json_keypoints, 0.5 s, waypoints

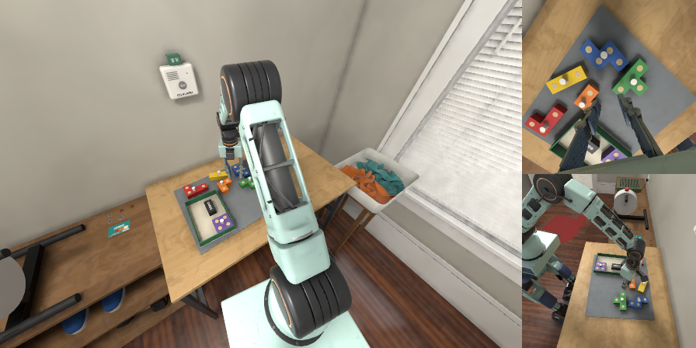R 587 -7 106, 0 1 -100, -38 -92 0, 41. Base. Camera -5 104 703, 65 -27 -71, -39 -92 0
{"arm": {"points": [587.0, -8.0, 225.7, 598.4, 20.6, 105.8, 575.4, -35.3, 105.5]}, "base": [0.0, 0.0, 0.000]}

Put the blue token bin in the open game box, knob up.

{"arm": {"points": [671.0, -60.1, 217.7, 682.9, -31.5, 97.9, 660.3, -87.6, 97.5]}, "base": [-0.2, 0.1, 0.000]}
